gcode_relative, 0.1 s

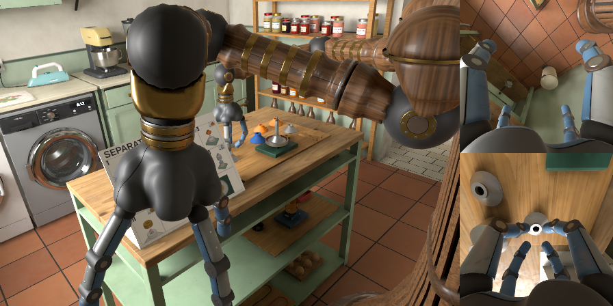R 722 -212 902, 0 0 -100, -40 92 0, 43, tips 0 -32 179, 32 0 179, 0 31 179, -32 0 179. L 373 637 1156, 13 7 -99, -30 -95 -10, 195, tips 0 110 179, 110 0 179, 0 -110 179, -110 0 179. Base. Camera 119 910 1491, 42 -79 -44, -89 -45 -6

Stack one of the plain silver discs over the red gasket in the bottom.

T1 G91 G1 X0.1 Y-0.2 Z-10.7 A0.0 B0.0 C0.0 S42.7
T1 M100 (thumb) 0.0 1.5 0.5
T1 M100 (index) -1.9 0.0 0.6
T1 M100 (middle) 0.0 -1.0 0.3
T1 M100 (ring) 1.1 0.0 0.5
